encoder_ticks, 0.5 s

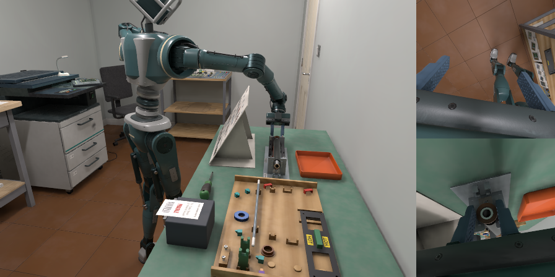R joints 84 50 -125 68 -92 90 -18, 396 -496 53, -49 -41 -77, 63 -78 1, 33. L joints -31 114 31 121 107 -78 42, 367 328 268, 0 0 -100, 0 -100 0, 110. Torso joints 509. Base. Camera -649 -1293 532, 58 73 -35, 78 -62 -1
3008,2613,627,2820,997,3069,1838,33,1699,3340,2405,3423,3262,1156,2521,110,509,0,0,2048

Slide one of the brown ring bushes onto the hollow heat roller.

3014,2639,623,2846,987,3064,1841,0,1700,3340,2405,3424,3262,1155,2521,110,509,0,0,2048
